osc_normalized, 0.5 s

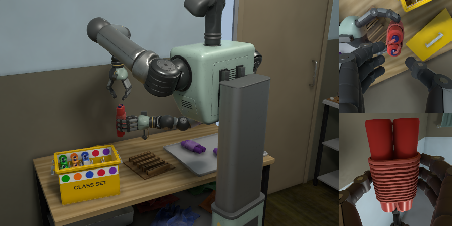R 586 76 289, 73 69 -1, -69 73 0, 68, tips 0 -44 145, 23 43 147, 0 42 147, -23 41 147. L 597 73 423, 0 -1 -100, 77 64 0, 32, tips 0 25 144, 23 -25 147, 0 -25 146, -23 -25 146. Base. Camera -862 1020 963, 71 -62 -35, -66 -75 -1

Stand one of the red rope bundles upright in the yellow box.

[-0.001, -0.002, 0.001, 0.000, 0.000, 0.000, 0.15, 0.000, 0.000, 0.000, 0.000, 0.000, 0.000, 0.000, 0.000, 0.000, 0.000, 0.000, 0.000, -0.006, -0.007, -0.155, 0.061, 0.026, -0.014, 0.26, 0.000, 0.039, -0.001, 0.000, -0.038, -0.003, 0.000, -0.041, 0.000, 0.000, -0.043, -0.001, 0.000, 0.000, 0.000]
